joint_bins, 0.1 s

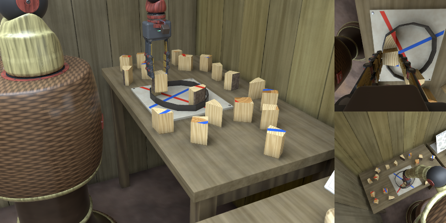R joints -26 7 37 112 -1 24 -77, 412 185 120, 1 -1 -100, 97 25 0, 45. Torso joints 194. Base. Camera 258 -904 497, 15 88 -44, 98 -17 -1

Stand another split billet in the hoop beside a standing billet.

128 130 129 128 128 125 129 79 128 128 128 128
